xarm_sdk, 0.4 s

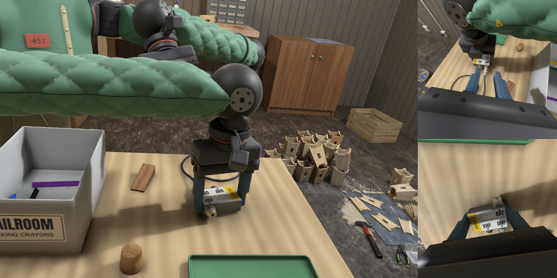R 921 -30 20, 3 -2 -100, -45 -89 0, 75. L 791 -19 158, 72 -20 -66, -44 -87 -22, 30. Camera 1194 -401 372, -58 68 -44, 72 69 10
right.set_servo_cartesian([920.7, -29.9, 20.0, 179.9, -2.2, -26.6])
right.set_gripper_position(576)
left.set_servo_cartesian([790.9, -19.4, 157.8, -161.6, -45.9, -40.4])
left.set_gripper_position(231)

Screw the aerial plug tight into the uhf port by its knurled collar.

right.set_servo_cartesian([921.1, -30.3, 19.4, 179.9, -2.3, -26.6])
right.set_gripper_position(731)
left.set_servo_cartesian([790.8, -19.5, 157.9, -161.6, -45.9, -40.4])
